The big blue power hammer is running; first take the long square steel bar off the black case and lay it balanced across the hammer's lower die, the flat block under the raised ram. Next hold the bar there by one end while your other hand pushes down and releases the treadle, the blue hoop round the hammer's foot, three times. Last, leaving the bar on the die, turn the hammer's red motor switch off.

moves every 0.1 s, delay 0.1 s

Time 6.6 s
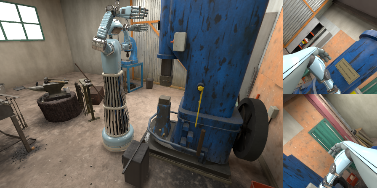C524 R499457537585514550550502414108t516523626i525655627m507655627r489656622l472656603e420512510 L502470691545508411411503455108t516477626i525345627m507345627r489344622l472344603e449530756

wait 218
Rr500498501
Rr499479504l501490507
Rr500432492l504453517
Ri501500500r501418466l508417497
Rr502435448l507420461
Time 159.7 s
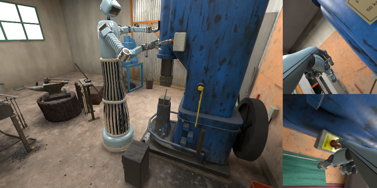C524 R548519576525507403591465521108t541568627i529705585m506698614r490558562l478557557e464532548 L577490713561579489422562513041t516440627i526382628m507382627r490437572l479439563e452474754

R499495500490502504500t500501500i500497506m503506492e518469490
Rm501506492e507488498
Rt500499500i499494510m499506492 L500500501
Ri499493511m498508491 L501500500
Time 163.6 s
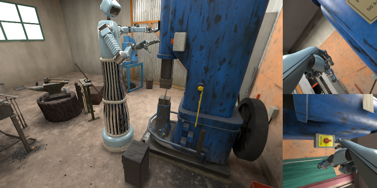C524 R521525584535537414585449512108t541569627i529704587m506699612r490558562l478557557e452542548 L578490713561579489422561513041t516440627i526382628m507382627r490437572l479439563e452474754

hold
Rt500499500
Rt500501500
hold
Rt500501500
Rt500499500
hold
hold
Rt500501500
hold
Rt500501500
Rt500499500
hold
hold
Rt500501500
hold
Rt500501500
Rt500499500
hold
hold
Rt500501500
Rt500501500
hold
Rt500499500
hold
Rt500499500
Rt500501500
hold
Rt500501500
Rt500499500
hold
hold
Rt500501500
hold
Rt500501500
Rt500499500
hold
hold
Rt500501500
Rt500501500
hold
Rt500499500
hold
Rt500499500
Rt500501500
hold
Rt500501500
Rt500499500
hold
hold
Rt500501500
Rt500501500
hold
Rt500499500
hold
Rt500499500
Rt500501500
hold
Rt500501500
Rt500499500
hold
hold
Rt500501500
Rt500501500
hold
Rt500499500
hold
hold
Rt500501500
hold
Rt500501500
Rt500499500
hold
hold
Rt500501500
hold
Rt500501500
Rt500499500
Rt500498500
hold
Rt500501500
hold
hold
Rt500499500
hold
hold
Rt500501500
hold
hold
Rt500499500
hold
hold
Rt500501500
hold
Rt500501500
Rt500499500
Rt500498500
hold
Rt500501500
hold
hold
Rt500499500
hold
hold
Rt500501500
hold
hold
Rt500499500
hold
hold
Rt500500499
Rt500501500
Rt500502500
Rt500503500
Rt500500499
Rt500498500
Rt500498500
Rt500502500
Rt500502500
hold
Rt500499500
Rt500498500
hold
Rt500501500
hold
hold
Rt500499500
hold
hold
Rt500501500
hold
Rt500501500
Rt500499500
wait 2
Rt500501500
done
